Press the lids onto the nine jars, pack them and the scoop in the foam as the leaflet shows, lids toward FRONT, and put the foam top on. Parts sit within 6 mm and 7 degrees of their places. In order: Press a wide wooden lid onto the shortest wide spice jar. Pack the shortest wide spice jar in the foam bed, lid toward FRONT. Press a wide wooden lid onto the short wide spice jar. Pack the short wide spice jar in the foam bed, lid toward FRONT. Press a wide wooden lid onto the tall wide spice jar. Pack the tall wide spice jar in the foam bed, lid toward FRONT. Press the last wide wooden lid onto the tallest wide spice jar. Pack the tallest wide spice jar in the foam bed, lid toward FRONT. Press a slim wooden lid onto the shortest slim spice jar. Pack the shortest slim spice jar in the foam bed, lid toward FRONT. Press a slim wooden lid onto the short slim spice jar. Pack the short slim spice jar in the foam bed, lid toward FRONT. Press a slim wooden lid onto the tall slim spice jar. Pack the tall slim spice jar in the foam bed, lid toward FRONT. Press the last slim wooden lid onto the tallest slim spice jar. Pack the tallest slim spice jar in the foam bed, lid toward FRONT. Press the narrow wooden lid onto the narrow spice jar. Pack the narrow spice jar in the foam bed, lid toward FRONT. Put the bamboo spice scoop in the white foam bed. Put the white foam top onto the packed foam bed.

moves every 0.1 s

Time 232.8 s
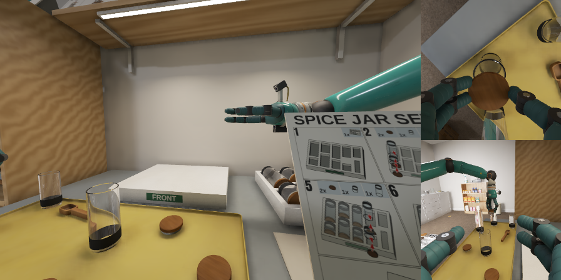C504 R514488337401500486486500599075t500453646i512545647m488545647e615460290 L371526317498600498575503566043t500529645i512470646m488469646e372445247

L496518504e504502510
L499513501e502502506
L500513500
Rt500499500 L500514500
L500513499
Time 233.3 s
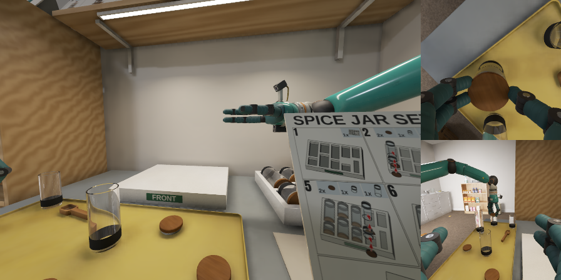C504 R514488337401500486486500599112t500435646i512564647m488564647e615460290 L370533319497600498575503566042t500528644i512469646m488468646e373446251

hold
hold
L499510499
L499504499
L499496499
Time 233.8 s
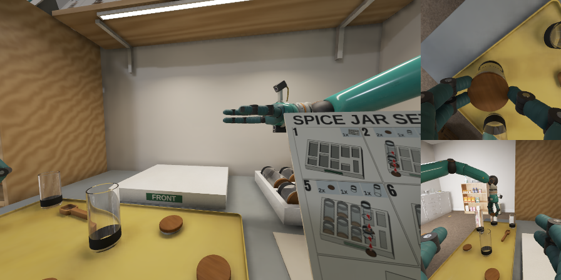C504 R514488337401500486486500599112t500435646i512564647m488564647e615460290 L370532318497600498575504566042t500528644i512469646m488468646e373446250

L499488499
L500483500
L501487499
hold
hold
hold
